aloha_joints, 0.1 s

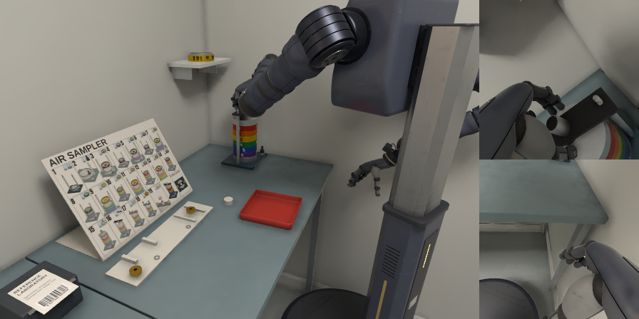R joints -57 25 -6 115 25 -18 15, 150 -201 -13, -7 37 -93, 100 -3 -8, 96, tips 15 -12 123, 21 106 124, 4 106 125, -13 107 122, -28 104 102. L joints 52 -1 -53 76 0 -99 70, 626 7 245, 4 5 -100, -90 -43 -6, 54, tips 16 -12 124, 24 -81 125, 6 -81 126, -10 -40 66, -21 -39 59. Torso joints 844. Camera -404 827 572, 73 -56 -40, -61 -79 -1
[0.901, -0.016, -0.922, 1.329, 0.005, -1.737, 1.223, 0.56, 0.016, -0.012, 0.124, 0.024, -0.081, 0.125, 0.006, -0.081, 0.126, -0.010, -0.040, 0.066, -0.021, -0.039, 0.059, -0.999, 0.432, -0.112, 2.006, 0.442, -0.316, 0.262, 1.00, 0.015, -0.012, 0.123, 0.021, 0.106, 0.124, 0.004, 0.106, 0.125, -0.013, 0.107, 0.122, -0.028, 0.104, 0.102, 0.844]

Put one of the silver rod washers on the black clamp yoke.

[0.921, -0.007, -0.901, 1.369, 0.015, -1.788, 1.205, 0.56, 0.016, -0.012, 0.124, 0.024, -0.082, 0.125, 0.006, -0.082, 0.126, -0.010, -0.040, 0.065, -0.021, -0.039, 0.060, -0.999, 0.431, -0.112, 2.006, 0.442, -0.316, 0.262, 1.00, 0.015, -0.012, 0.123, 0.021, 0.106, 0.124, 0.004, 0.106, 0.125, -0.013, 0.107, 0.122, -0.028, 0.104, 0.102, 0.844]
